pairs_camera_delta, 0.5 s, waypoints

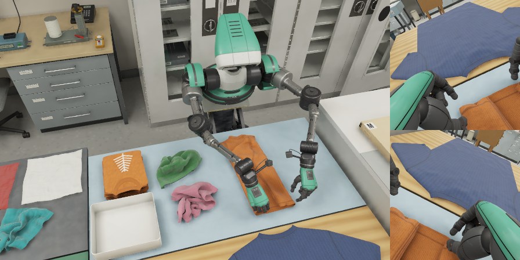R 306 334 1398, 30 61 73, 28 68 -68, 0, tips 14 36 124, 16 58 126, 6 44 74, -10 41 66, -21 39 60. L 444 286 1410, -28 72 63, -25 -69 68, 21, tips 15 -22 125, 15 -72 126, 6 -44 74, -10 -40 66, -22 -39 59. Base. Camera 2077, -1 -70 -71

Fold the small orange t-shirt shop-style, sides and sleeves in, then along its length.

R: position x=-18 y=-7 z=-6 rotation rx=+0.8 ry=+1.6 rz=+0.5 grip=+11 thumb thumb_x=+1 thumb_y=-7 thumb_z=+0 index index_x=-1 index_y=+6 index_z=+0 middle middle_x=+0 middle_y=+0 middle_z=+0 ring ring_x=+0 ring_y=+0 ring_z=+0 little little_x=+1 little_y=+0 little_z=-1 | L: position x=-16 y=+15 z=+3 rotation rx=-0.3 ry=-0.8 rz=+0.1 grip=+1 thumb thumb_x=+0 thumb_y=+0 thumb_z=+0 index index_x=+0 index_y=-1 index_z=+0 middle middle_x=+0 middle_y=+0 middle_z=+0 ring ring_x=+0 ring_y=+0 ring_z=-1 little little_x=+0 little_y=+0 little_z=+0 | base forward=+0 left=+0 turn_left=+0.0
